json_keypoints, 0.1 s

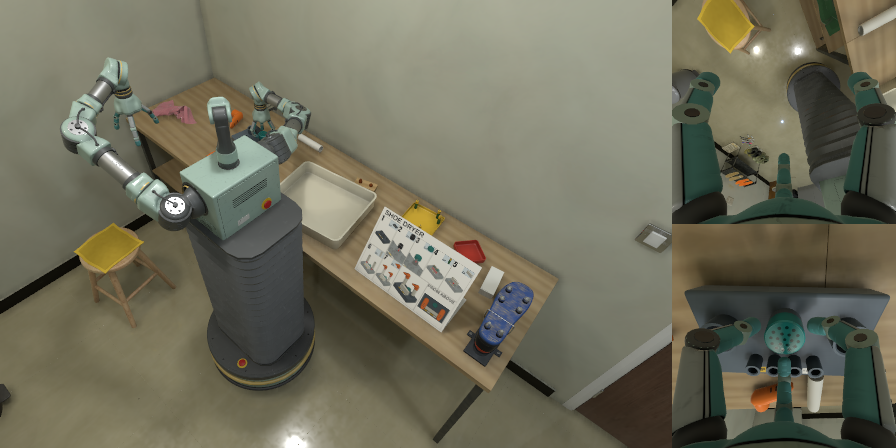R 505 -547 97, 2 -2 -100, -79 61 -3, 59, tips 0 -38 146, 33 19 146, -32 19 146. L 513 54 425, 0 0 -100, 0 -100 0, 142, tips 0 82 147, 71 -41 147, -71 -41 147. Base. Camera -891 594 1429, 40 -52 -75, -76 -65 5
{"right": {"points": [502.4, -545.0, 217.1, 536.8, -570.9, 98.3, 473.8, -522.9, 96.0], "thumb": [0.0, -37.8, 146.4], "index": [32.7, 19.1, 146.3], "middle": [-32.1, 19.1, 146.0]}, "left": {"points": [513.1, 54.1, 545.1, 512.8, -26.7, 425.0, 512.8, 135.4, 425.3], "thumb": [0.0, 82.0, 146.6], "index": [71.1, -41.0, 146.5], "middle": [-71.1, -41.0, 146.5]}, "base": [0.0, 0.0, 0.000]}

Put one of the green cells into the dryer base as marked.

{"right": {"points": [485.6, -547.4, 242.6, 519.4, -574.1, 123.8, 456.1, -525.9, 121.6], "thumb": [0.0, -38.0, 146.5], "index": [32.5, 19.1, 146.3], "middle": [-32.2, 18.9, 145.6]}, "left": {"points": [513.2, 54.1, 545.1, 512.9, -26.6, 424.9, 512.9, 135.5, 425.3]}, "base": [-0.1, 0.1, 0.000]}
